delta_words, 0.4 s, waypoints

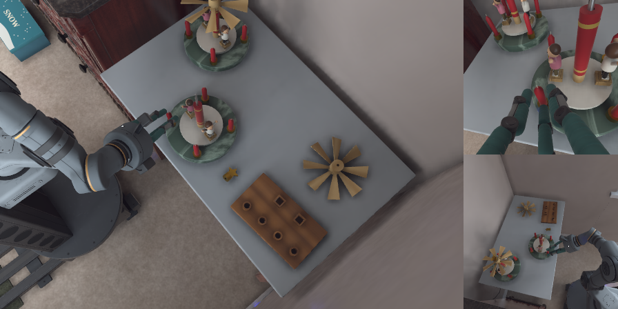R -169 972 410, 40 62 67, 90 -38 -19, 27. Camera 1051, 0 95 31, 100 0 0

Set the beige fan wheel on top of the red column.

R right 0 tipaway 0 open 25
